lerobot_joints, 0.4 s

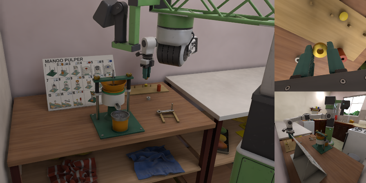R joints 79 83 -97 60 -92 80 -23, 751 -434 116, 0 0 -100, 7 -100 0, 29. Torso joints 404. Base. Camera -175 910 703, 55 -74 -40, -79 -61 4
{"j1.pos": 79.3, "j2.pos": 83.2, "j3.pos": -97.2, "j4.pos": 60.1, "j5.pos": -92.5, "j6.pos": 80.1, "j7.pos": -22.8, "grip.pos": 30, "t1.pos": 404.2, "forward.pos": 0.0, "left.pos": 0.0, "turn_left.pos": 0.0}

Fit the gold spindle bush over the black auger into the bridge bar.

{"j1.pos": 84.3, "j2.pos": 86.2, "j3.pos": -95.3, "j4.pos": 82.3, "j5.pos": -92.7, "j6.pos": 84.2, "j7.pos": -17.5, "grip.pos": 1, "t1.pos": 409.6, "forward.pos": 0.0, "left.pos": 0.0, "turn_left.pos": 0.0}
